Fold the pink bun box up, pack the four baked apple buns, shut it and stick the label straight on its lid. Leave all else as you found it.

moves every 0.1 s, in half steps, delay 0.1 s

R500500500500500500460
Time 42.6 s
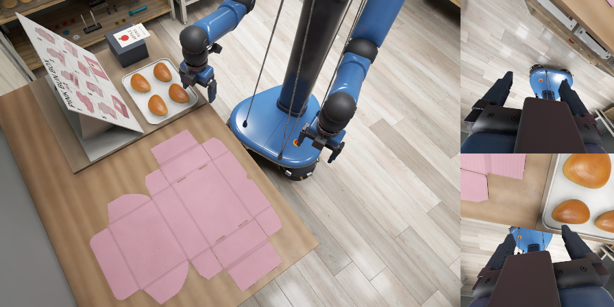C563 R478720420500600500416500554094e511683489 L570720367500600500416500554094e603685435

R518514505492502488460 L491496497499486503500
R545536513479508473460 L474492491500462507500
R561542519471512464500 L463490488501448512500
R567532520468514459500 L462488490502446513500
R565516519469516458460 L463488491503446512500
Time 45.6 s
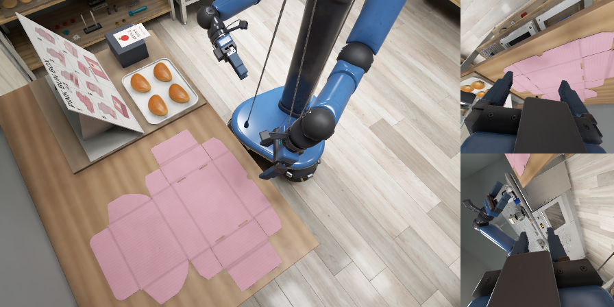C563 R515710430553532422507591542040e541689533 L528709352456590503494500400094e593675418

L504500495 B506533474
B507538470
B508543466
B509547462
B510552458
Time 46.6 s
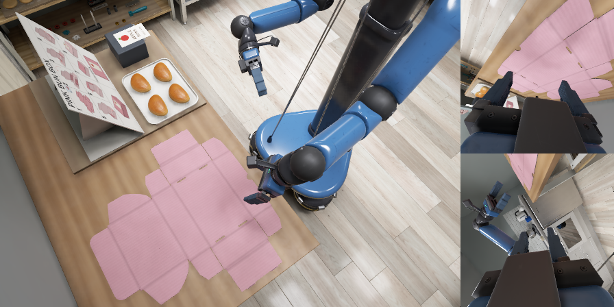C563 R531710412528532410518591538040e582689504 L520709333459590515465500406094e601675379

B514566447
B514566447
B514565447
B513564448
B512563450
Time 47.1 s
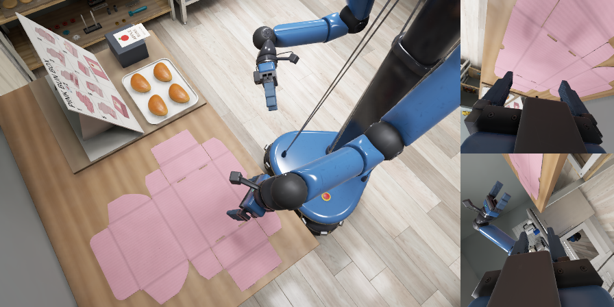C563 R537710397509532406526591534040e606689477 L510709322463590524447500415094e599675351

B512560452
B511557454
B510554457
B510550460
B509545463
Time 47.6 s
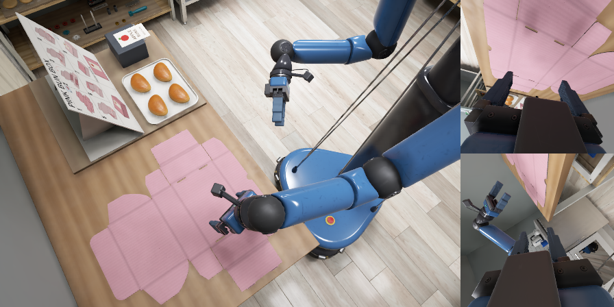C563 R541710383492532406531591528040e623689449 L501709314468590530433500426094e593675327

B507539468
B506534472
B505529477
B504523482
B502516487
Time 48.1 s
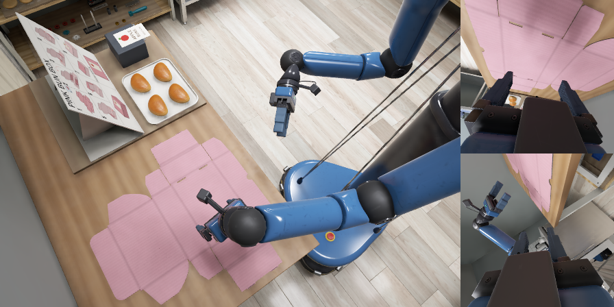C563 R541710374482532407534591525040e631689430 L494709311471590533425501434094e587675311

B501509492
hold
hold
hold
hold
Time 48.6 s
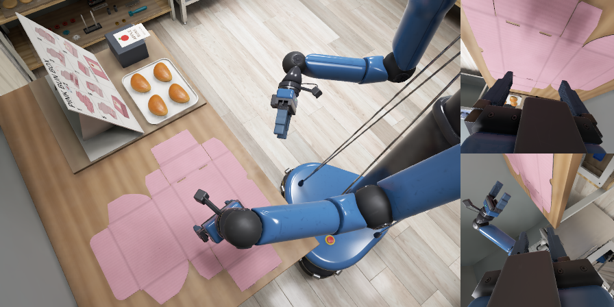C563 R541710373480532407535591524040e633689426 L493709310472590534424500435094e585675308

hold
hold
R498514508499500503500 L481552511494502494500
R497528521496500505500 L463602527486502490500
R495534528494500506500 L463622534487502492500
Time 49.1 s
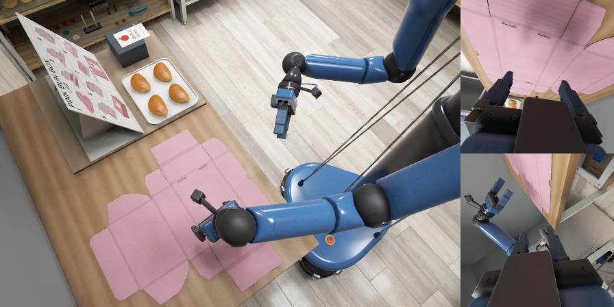C563 R541712375480531407533591524040e633689425 L490717312475592531423501436094e584674309

R493534526496502508500 L471618532492500496500
R495534521496502508500 L483590518496500498500
R496534515496500508500 L496554505
R498536511496500508500 L502524499
R497538509496500508500 L508518502
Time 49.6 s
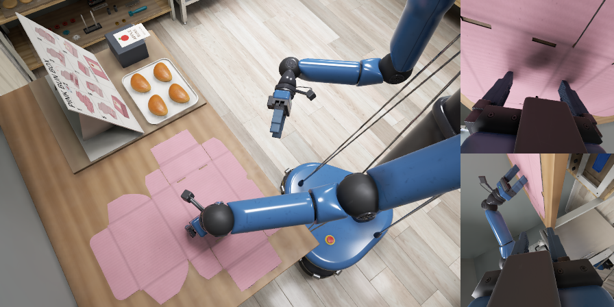C563 R540721381477525406527595519040e630689424 L484739317478594527423500437093e575668312

R493540507496500508500 L527518515
R493540500496500508500 L549518530
R496538493494502509500 L563518540
R497534488494500509500 L565518543
R498532482494500509500 L566518545
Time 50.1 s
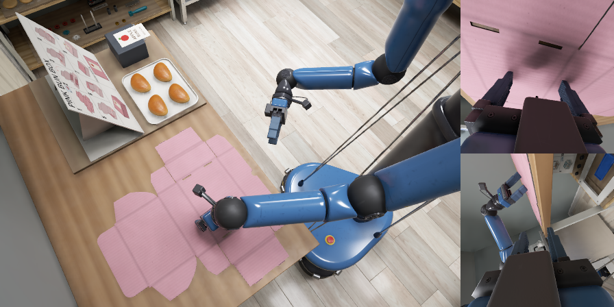C563 R538732381475518405519597513040e626690424 L493738323477594527423500436093e584675314

R496528479496500508500 L563520544
R496518486498500504500 L559520542
R497506495 L559518542
L562518543
L560518539
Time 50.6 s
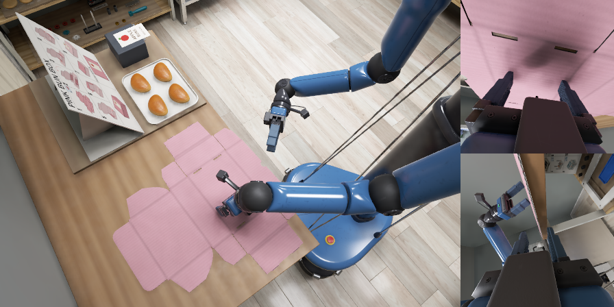C563 R538737377475513404514598510040e622690425 L508739333478594527423500436093e599683319

L542518527
hold
hold
hold
hold
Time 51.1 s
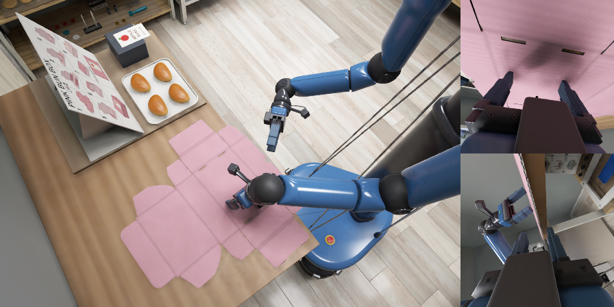C563 R538737377474514404514598510040e622690425 L514739337478594527423500436093e606686320

hold
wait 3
R484504480500498500490 L516474492500500500500
R471506460500494500500 L523434477503494501460
R469506451500492500500 L509422460512476511460
R473506453501492502467 L500442447521458520460
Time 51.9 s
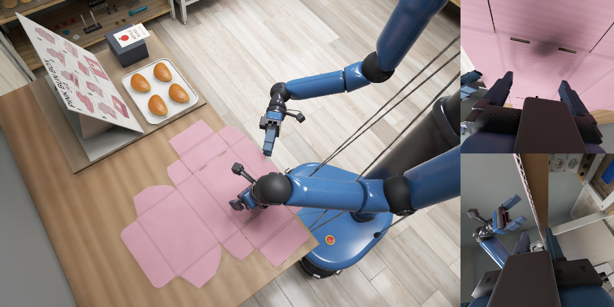C563 R534738372477513404514598510030e618691426 L516730334475593528426500433094e609687320

R483504471 L495458443526452524460
L493466442528450524472
L492470445530450523500
L490474446530450523500
L489478445530450523500
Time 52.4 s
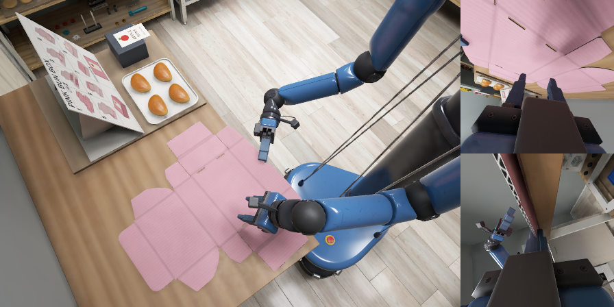C563 R531738366480513403512599510003e611690426 L515720320446578531458507409045e623690318

L490478442530452523500
L489478437533454524500
L489480430538456520500
L495486421544470512500
R503500501 L501490415550488503500
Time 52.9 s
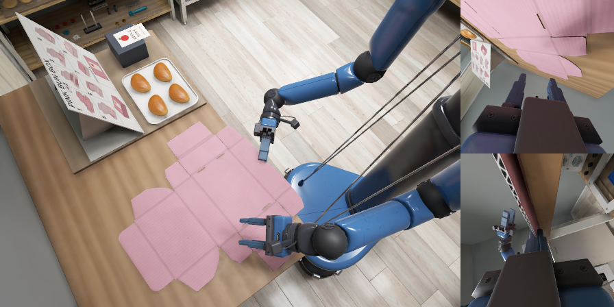C563 R531738366480512403512599510003e611690426 L512713301418553522500538407045e633690319

R503472498503504498500 L502494424551506490500
R504442495503508498500 L504496437552518480500
R504428492500508500500 L507496450551524475500
R506426491498508501500 L508496458550524474500
R507424493498508501500 L504500473550522474500
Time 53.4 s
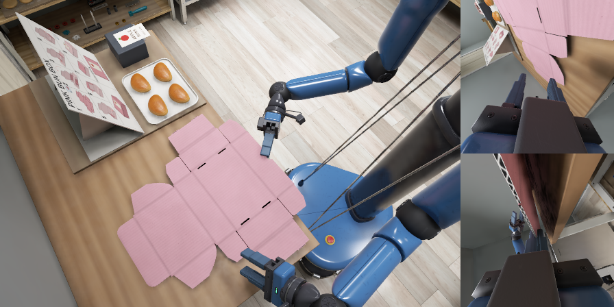C563 R531728365475515404514598511003e620690426 L513712284428547551500574433045e617688305

R506426494498508501500 L498506487551518475500
R504436495498508501500 L492520503547510480500
R504446495498506501500 L487534513543504485500
R505452497498504501500 L487536516537502490500
R502472499498502501500 L492520510520500494500
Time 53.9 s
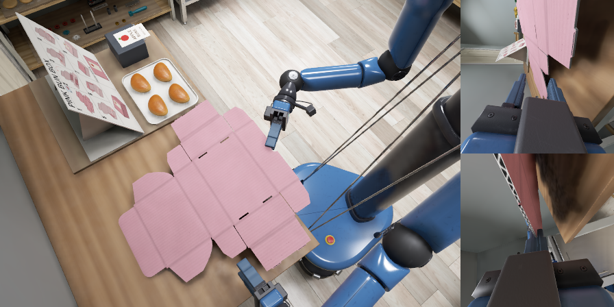C563 R533709363468515406515598510003e630689428 L511717281444525579511597477045e601678288

L498508504
hold
hold
hold
hold
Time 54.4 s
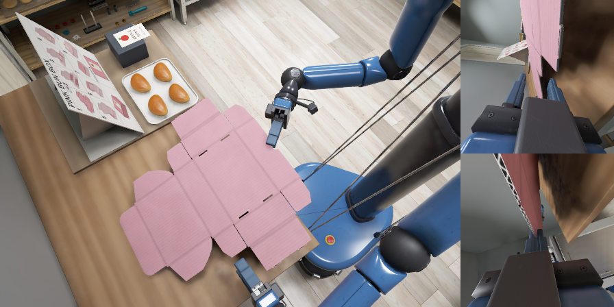C563 R533707363467514407515598510003e631689428 L511719282445522580513597482045e597675285

R502500499 L501500502
hold
hold
L496502505
L479510519500504500500
L458516535500506500491
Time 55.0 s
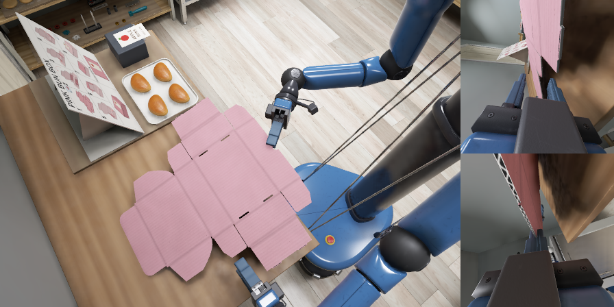C563 R533707363467514407515598510003e631689428 L510719283445522580513597482045e597675286

L454518546500504500500
L459518554
R501498502 L462516559
L467512556
L482506534
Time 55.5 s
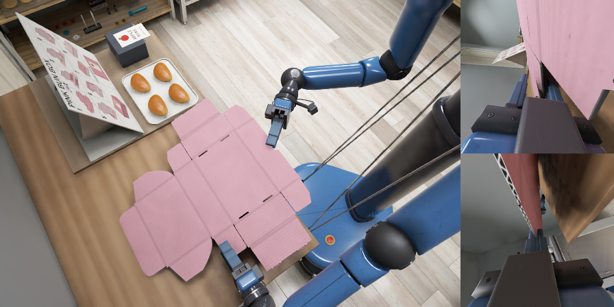C563 R533707363467514407515598510003e631689428 L499724296447522582512598481036e587670287

L495502511
hold
L501500497500500500464
hold
hold
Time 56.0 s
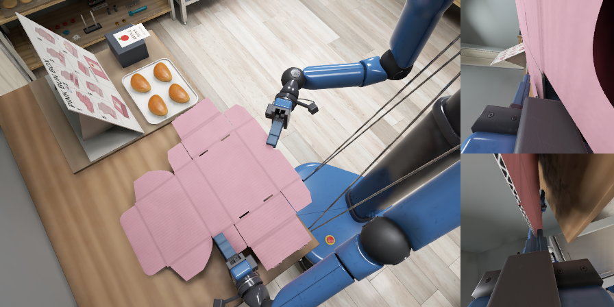C563 R533707363467514407515598510003e631689428 L497725300447522582512598481022e585669288

hold
R501496502497500502500
hold
hold
R515516504 L511500502488502518500
R530536509497502502500 L521498505478502536500
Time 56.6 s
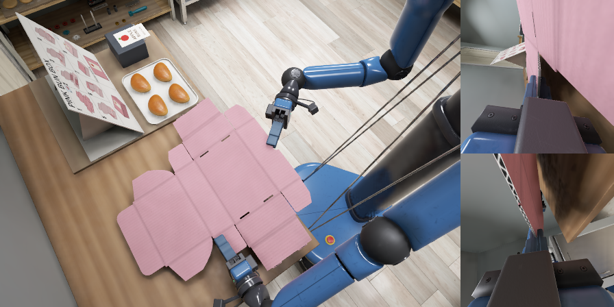C563 R533707363467515407515598510003e631689428 L497725300447522582513598482007e585669288

R539548512495502503500 L534496511473504549500
R542552513495502503500 L538496513470504556500
R544556512497502502500 L546498518469506557500
R541556511497502502500 L547500519469506557500
R538554510498502504500 L551502522469506554500
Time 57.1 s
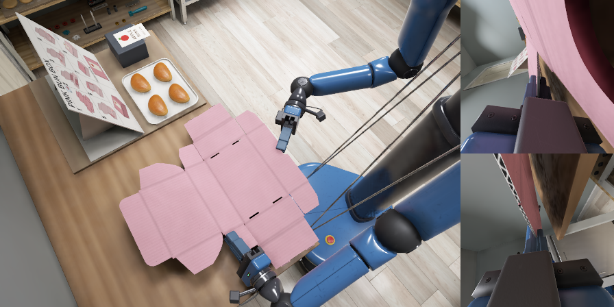C563 R543720366465512407513599508003e639687428 L505724303441517579472587460007e600681297

R534552508 L551504522471506551500
R532548508498502501500 L549506523473506547500
R529542507 L546506522477508542500
R522532504501504502500 L537506519481506532500
R514524503 L529506514483504526500
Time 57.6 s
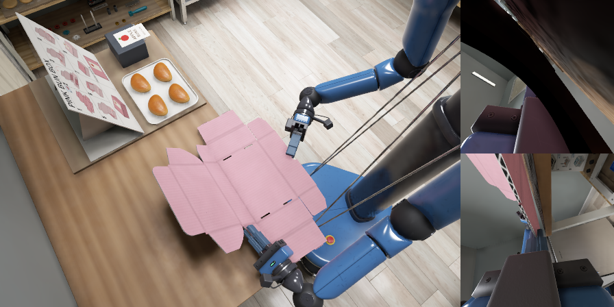C563 R553734369464509407511599506003e642686428 L518725308437509577438554443006e614687305

R506514501 L522500512484506530500
L519494511481510537500
L517492511478512539500
L517492511476514540500
L517494511475516538500
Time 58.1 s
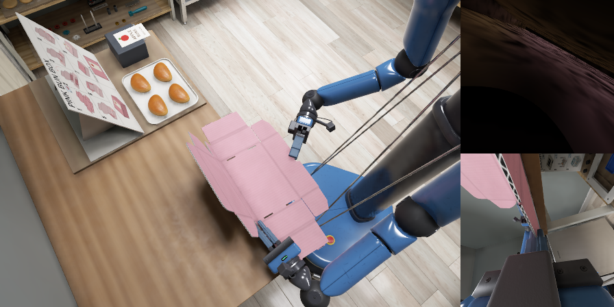C563 R556737369463509407511599506003e643686428 L524725311440502580422522441006e617688307

L518496509475518538500
L518498509475514538500
L517498511473510539500
L517498511473506539500
L516498509473506539500
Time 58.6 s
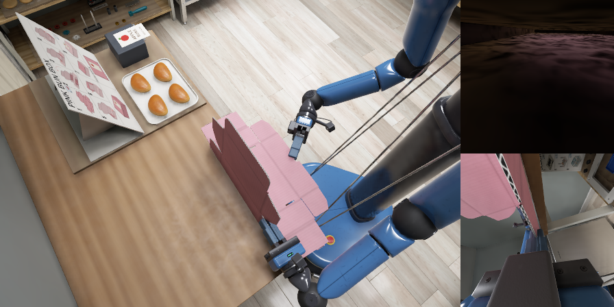C563 R555737369463509407511599505003e642686428 L528724314450499587415479451006e615687305

L517502508472506541500
L514504507471506539500
L513504506470508537500
L513504506470510537500
L511508505467512534500
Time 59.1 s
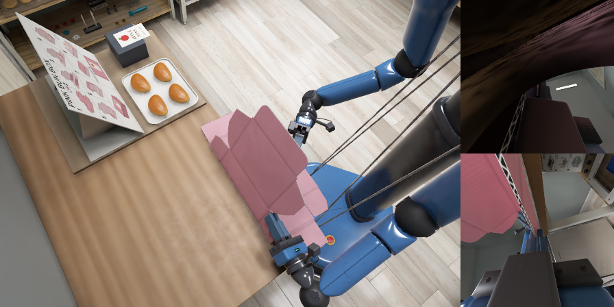C563 R555737369463509407511599505003e642686428 L533724317456502590426443465006e616688307

L511510505465514531500
L511514505462518526500
L508516504460520520500
L505518504459522511500
L504520502457522505500
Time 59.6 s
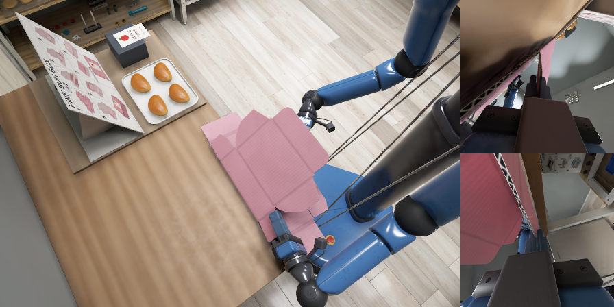C563 R555738369463510408511599506003e643686428 L537727319470522593443418501006e616688307

L502518503454522500500
R499494498496500501500 L503518505453520495500
L504518507452520493500
L506518508454520492500
L507520510453518491500
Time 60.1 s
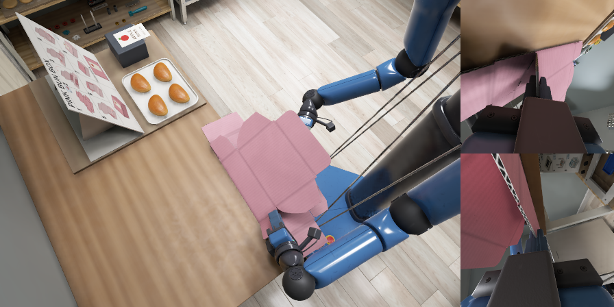C563 R556738369464511408511599507003e643686428 L537730319490556582446428543008e613687308

L507522510454514492500
L507520510469508497500
hold
hold
hold
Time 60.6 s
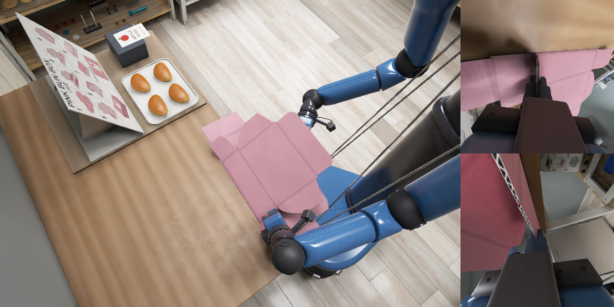C563 R556738369464511407511599507003e643686428 L537731320501577564447446566008e611687311

hold
hold
hold
hold
hold
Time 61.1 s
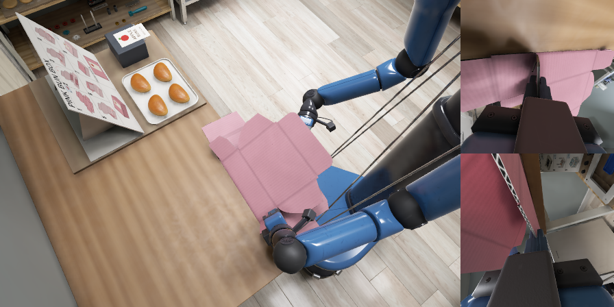C563 R556738369464511407511599507003e643686428 L537732320500578563447446566007e612687311

hold
L509508506521494498500
L511502505540486499500
L512498504550484500500
L509492503552484502500
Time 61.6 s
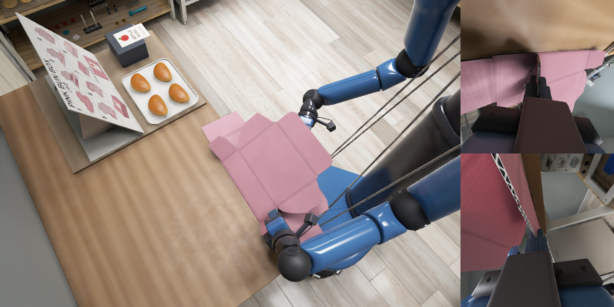C563 R556738369464511407510599507003e643686428 L537731320493569572443437554007e614688310

L506488501552482502500
L501486502552480502500
L500486500549476498500
L497484499547476495500
L496482498545476484500
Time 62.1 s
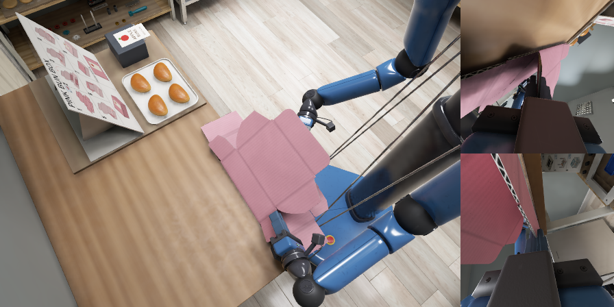C563 R556737369464510407510599507003e643686428 L537729319473531591437423508006e617688308

L492484496544478475500
L491488494542480469500
L488490493539484464500
R498500501 L486492493535488459500
L484494491533494456500
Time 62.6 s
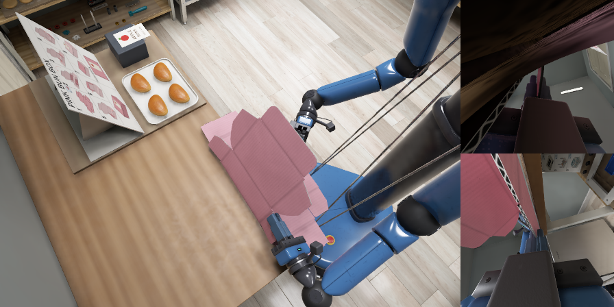C563 R555737369463510407510599507003e643686428 L534725317456507590424444467006e618688308

L483496489532498454500
L483498489532500454500
L482498491530504456500
L481498489529508454500
L479502487530510456500
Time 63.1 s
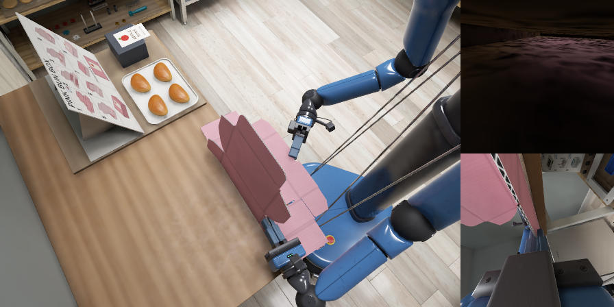C563 R555737369464510407510599507003e643686428 L529725314456501590411491456006e612686303

L479504487528510459528
L487502492518508476500
hold
L501498502
hold
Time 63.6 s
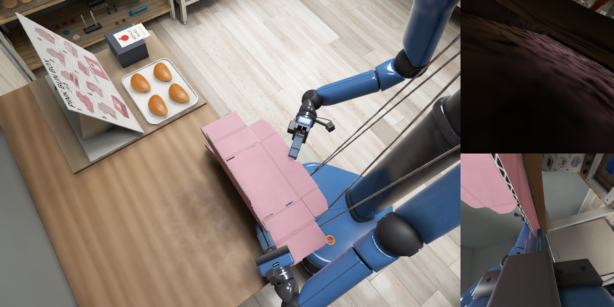C563 R555737369464510407510599506003e643686428 L525726311462497593410524464006e599679294

hold
hold
hold
hold
hold
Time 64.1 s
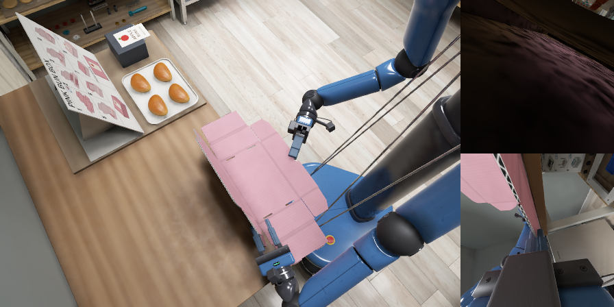C563 R555737369463509408510599506003e643686428 L525725311462496592410524464034e599679294

L503498493
L514494464
L529490432
L535486419
R499500498501500497532 L534486422498500501540
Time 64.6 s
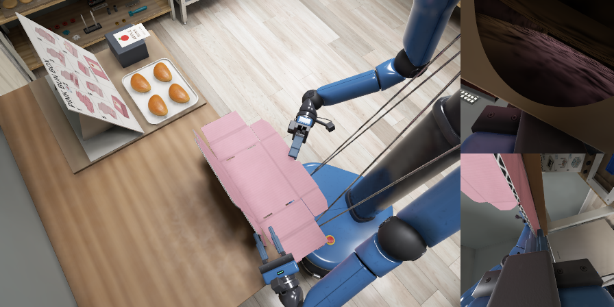C563 R555737369463509407510599506003e643686428 L528724304462496592410524464034e599678290

L524486450482506509540
R500500500 L513484479465512516540
R501500502500500500500 L511484495455512523540
L512482497450510526540
R508498504 L513482494446508527529
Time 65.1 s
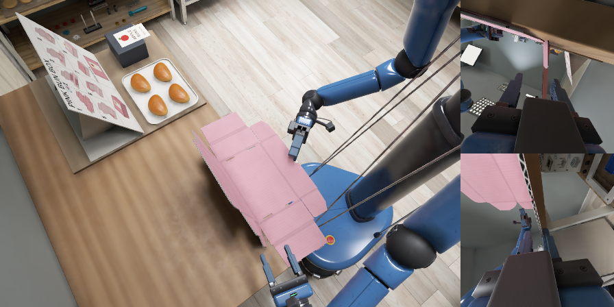C563 R555737369463510408511599506024e643686428 L534721292467510594407510466058e604680289

R521498513 L513482491442510529500
R532498519 L516482492442512532500
R537496523 L516482492445516532500
R534494523509494499465 L514484493446518531500
R531494520530478492500 L513484494445520530500
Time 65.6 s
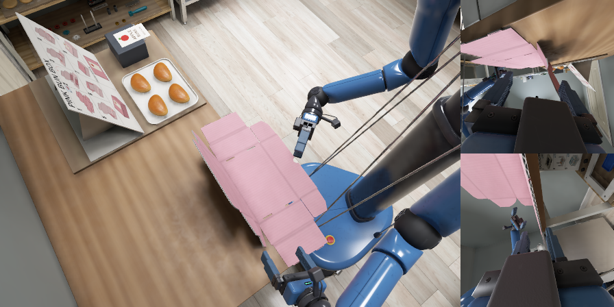C563 R561737373463510408511599506035e648684425 L538716289467552579408464485094e614686300

R526494521552468487500 L513486494446524527500
R521494520561468490500 L514488493446528524500
R515496519563470497500 L517488493448528523500
R509496518564474505500 L518488495450530519500
R501496516566478516500 L518488495451530516500
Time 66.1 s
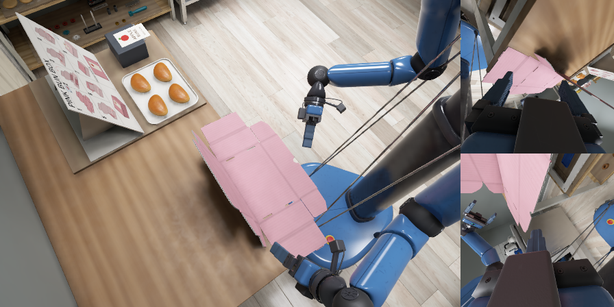C563 R568735379488553416511585552000e652683424 L542712288466578552422445530094e620689308

R493496512563482525500 L518490495452530515500
R483496511558486533500 L518490495450530515500
R475496509553488544500 L520490494447528518500
R467496508544488552500 L520490494446526520500
R458498506536488558500 L521490496446524520500
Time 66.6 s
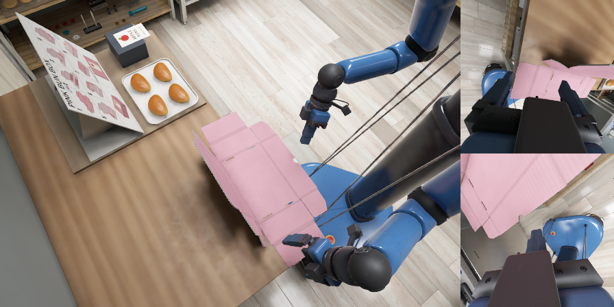C563 R565734382478587456483541590000e650682443 L548709286463590520445461574094e629690316

R450498505528488563500 L521492496446522520500
R442498503520486566500 L523494494445520518500
R450498500512488557500 L519494497451518513500
R473498499507492532500 L511496498474510508500
hold
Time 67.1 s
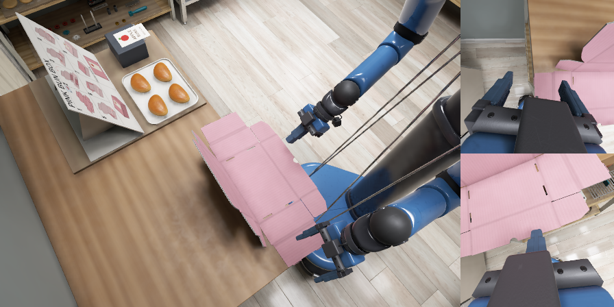C563 R552733382436571470460502592000e645680456 L553707285448584484467498594094e649689327

L499500498
hold
hold
hold
R502500503
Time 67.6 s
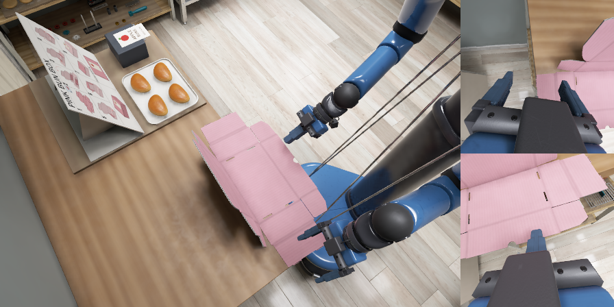C563 R551733382433568470459499591000e645680456 L554707284447583482468500595094e651689328

L500500500
hold
hold
B499498501
B497493508
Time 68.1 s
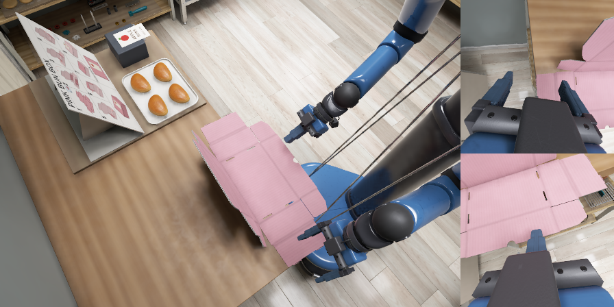C563 R551733383433568471459499591000e645680456 L554707284447583482467500595094e651689328

B494486518
B491478528
B489471536
B487465543
B485462548
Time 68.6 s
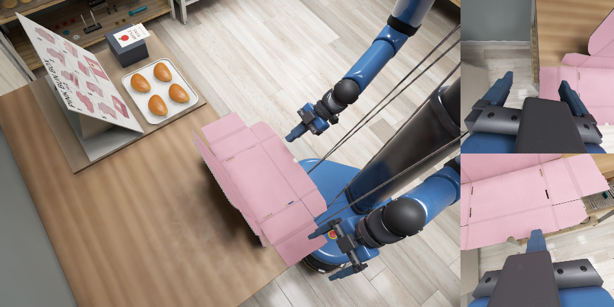C563 R553733384436569466452499588000e641680466 L563707286449583478460499592094e656689338

B484460551
B484459553
R499500498 B485460552
B486463548
B487467542
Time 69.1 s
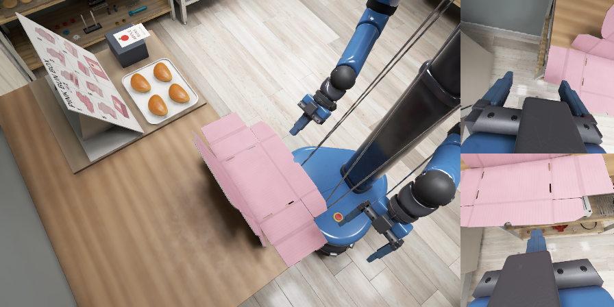C563 R556733390444568453436499577000e627680487 L586707297454583468443500582094e667689365

B489472535
B492479526
B495487517
R501500494500500500500
R501500494
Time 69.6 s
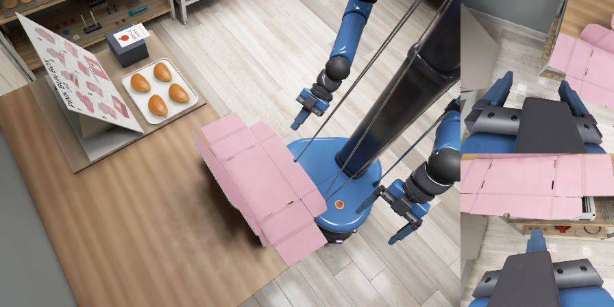C563 R557733394450568447427500569000e616680498 L598706305458583463434500575094e671689382

hold
hold
hold
hold
L455498530500504500500 B500500500
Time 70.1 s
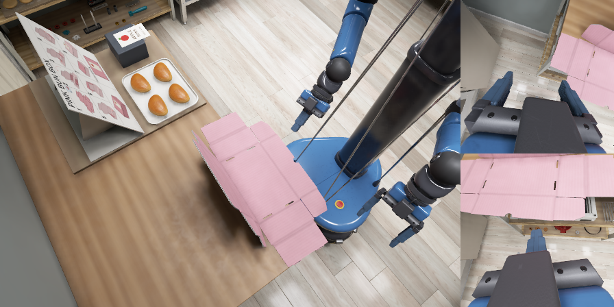C563 R558733393450568447427499568000e616680498 L598707304458583463433499575094e671689382

L410500556500508500500
L395502563500510500500
L395504563500512500500
L395504566500512500500
L393502567502510499500
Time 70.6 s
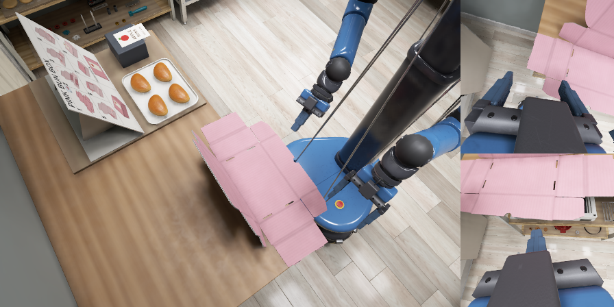C563 R558733393450568447427500568000e616680498 L580707315457583465438500578094e667690373

L393502567502510499500
L394506564502512499500
L392510558502510499500
L394516550503508498500
L402540534509506489500
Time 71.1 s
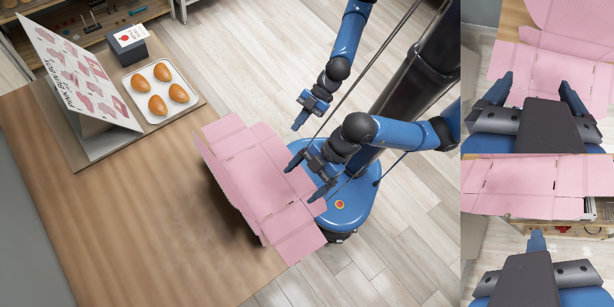C563 R558733394450568447427500568000e616680498 L548709335455584470446501584094e647690366

R502504499 L419568518514504478500
R503526491497494502500 L443588505517502472500
R505548479493490504500 L463598496519500471500
R503554472492486506500 L479588490514500478500
R498550468490484507500 L488570489508500487500
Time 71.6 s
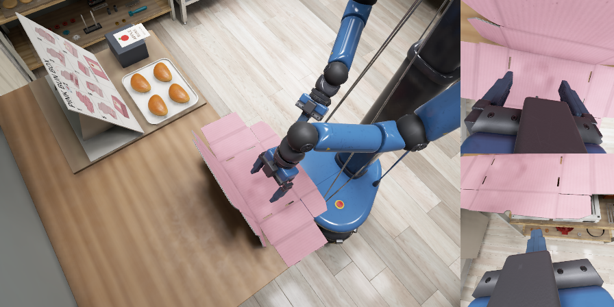C563 R558739391451566443424500566000e615681497 L529728339472594482449501586094e623683362

R487534466490486507500 L496546493
R474516465492490506500 L502528499502500499500
R470500470495494503500 L503522501
R474494476 L503526501
R484496487 L503528501
